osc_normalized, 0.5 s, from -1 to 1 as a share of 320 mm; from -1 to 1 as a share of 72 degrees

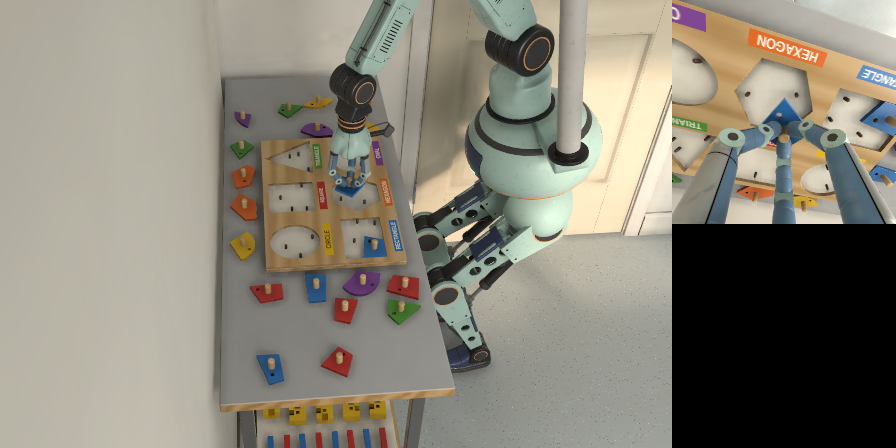R 375 192 828, 0 -1 -100, 26 96 -1, 9, tips 0 -12 146, 10 6 146, -11 6 146. Base. Camera 568 1567 1952, -9 -74 -67, -99 11 1

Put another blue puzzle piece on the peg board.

[0.003, 0.257, -0.049, 0.000, 0.006, 0.300, 1.00, 0.000, 0.000, 0.000, 0.000, 0.000, 0.000, 0.000, 0.000, 0.000, 0.000, 0.000, 0.000]
